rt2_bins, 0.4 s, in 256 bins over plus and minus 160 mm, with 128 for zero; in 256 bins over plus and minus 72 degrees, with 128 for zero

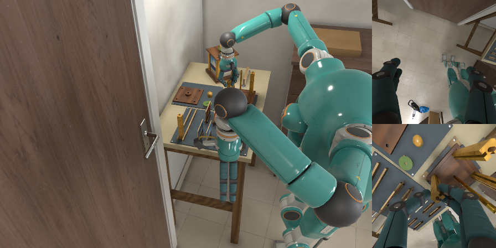R 368 -464 138, -4 1 -100, -85 -52 3, 14, tips 0 -15 145, 12 16 146, -12 16 146. L 398 351 417, 0 -1 -100, 0 -100 1, 126, tips 0 75 145, 12 -74 147, -12 -74 147. Base. Camera 430 937 1111, 9 -74 -66, -100 -7 -5

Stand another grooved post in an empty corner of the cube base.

0 128 128 128 128 128 128 216 128 116 132 128 137 130 128 138 131 128 128 128 128 128 128 0 128 128 128 128 128 128 128 128 128 128 128 128
